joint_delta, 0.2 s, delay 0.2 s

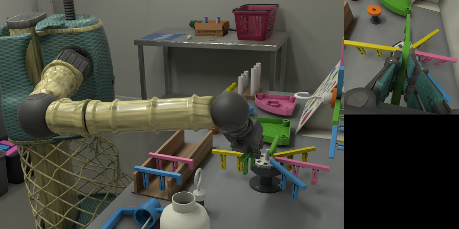R joints 144 87 41 77 134 79 -71, 675 -754 146, 38 61 -70, 84 -54 -1, 10. Torso joints 534. Camera 467 -1692 615, -1 93 -36, 100 -1 -5

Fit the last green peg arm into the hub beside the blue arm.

R447430450427596515361490 T502
